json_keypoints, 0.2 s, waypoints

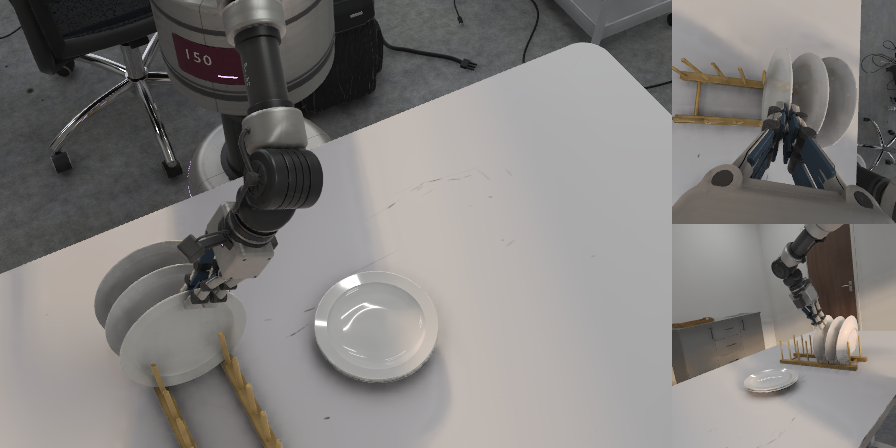R 659 204 180, 22 -44 -87, -79 -61 11, 6. Camera 1203 591 1227, -55 -19 -81, -31 95 -2
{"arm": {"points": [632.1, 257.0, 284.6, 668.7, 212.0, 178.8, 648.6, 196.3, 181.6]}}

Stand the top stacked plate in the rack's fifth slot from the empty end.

{"arm": {"points": [631.9, 257.4, 285.6, 666.6, 210.5, 180.2, 650.9, 198.3, 182.4]}}
